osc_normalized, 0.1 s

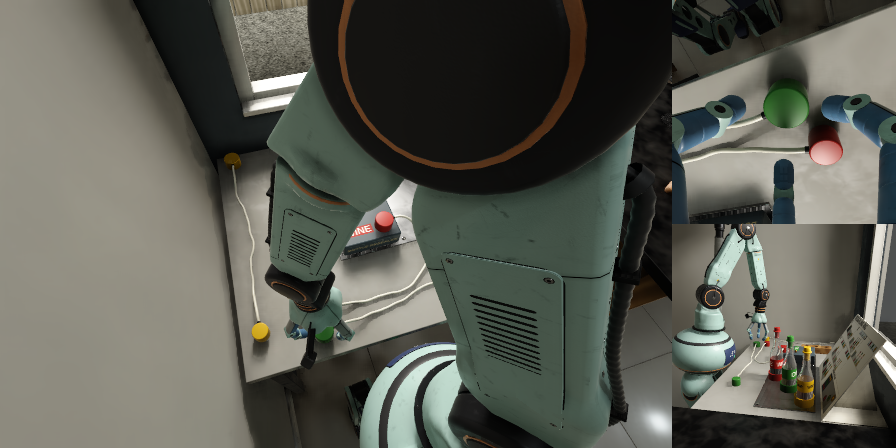R 192 171 59, -7 -7 -100, 77 63 -9, 65, tips 0 -41 147, 35 20 147, -35 20 147. Base. Head -17 59. Camera 34 191 698, 49 -15 -86, -29 -96 0

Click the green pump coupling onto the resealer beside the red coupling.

[0.003, 0.003, 0.001, 0.000, 0.000, 0.000, 0.08, 0.000, 0.000, 0.000, 0.000, 0.000, 0.000, 0.000, 0.000, 0.000, 0.000, 0.000, 0.000, 0.000, 0.000]
